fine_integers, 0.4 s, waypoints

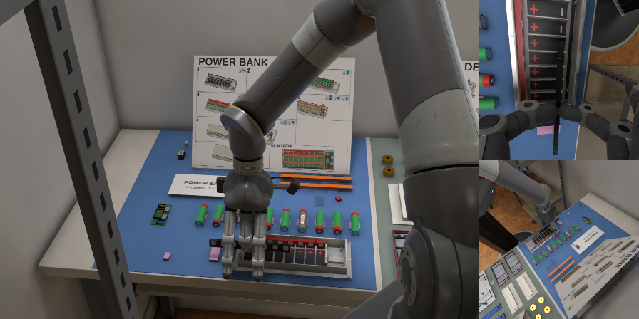R 540 -50 53, -11 12 -99, -69 71 16, 0, tips 0 -14 158, 30 100 174, 0 9 160, -30 101 173. Base. Camera -150 449 860, 67 -47 -57, -60 -79 -5
53966,-5016,5350,11541,-28525,-2319,0,0,-1415,15807,3034,10038,17401,0,909,16024,-3034,10135,17343,0,0,0

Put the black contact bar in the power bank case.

47704,-8181,5161,11429,-28303,-2852,0,0,-1080,15614,3034,10026,17410,0,510,15775,-3034,10085,17369,4,0,-1
